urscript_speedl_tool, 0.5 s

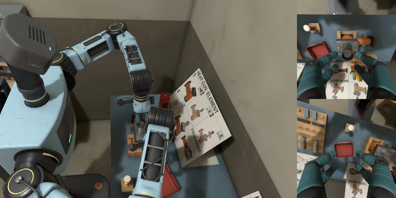R 74 684 353, 0 100 0, -38 0 93, 44, tips 19 -30 131, 19 30 131, -19 30 131, -19 -30 131. L 35 705 538, 9 100 1, -12 0 99, 40, tips 19 28 131, 19 -28 131, -19 -28 131, -19 28 131. Base. Camera 946, 6 73 68, 100 -9 0

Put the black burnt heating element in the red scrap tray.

speedl(in_tool([0.000, 0.000, 0.000, 0.00, 0.00, 0.00]), a=5) # right
rq_move(153) # right
set_thumb([0.000, 0.000, 0.000]) # right
set_index([0.000, 0.000, 0.000]) # right
set_middle([0.000, 0.000, 0.000]) # right
set_ring([0.000, 0.000, 0.000]) # right
speedl(in_tool([0.005, 0.006, 0.055, 0.00, 0.00, -0.03]), a=5) # left
rq_move(197) # left
set_thumb([0.000, -0.007, 0.000]) # left
set_index([0.000, 0.011, -0.002]) # left
set_middle([0.000, 0.009, 0.000]) # left
set_ring([0.000, -0.011, 0.000]) # left
set_base([0.000, 0.000, 0.000])
